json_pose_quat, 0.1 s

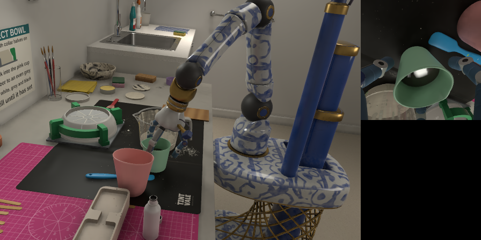R 381 244 74, 27 -1 -96, 95 14 26, 94, tips 0 -54 147, 48 28 147, -48 28 147. Base. Camera 293 1059 549, 3 -91 -41, -99 -8 10
{"arm": {"position": [0.381, 0.244, 0.074], "rotation": [0.104, 0.650, 0.748, 0.086], "gripper": 0.094, "thumb": [0.000, -0.054, 0.147], "index": [0.048, 0.028, 0.147], "middle": [-0.048, 0.028, 0.147]}, "base": [0.000, 0.000, 0.000]}

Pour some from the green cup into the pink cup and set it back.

{"arm": {"position": [0.386, 0.242, 0.056], "rotation": [0.104, 0.650, 0.748, 0.087], "gripper": 0.092, "thumb": [0.000, -0.054, 0.146], "index": [0.045, 0.025, 0.147], "middle": [-0.050, 0.029, 0.147]}}
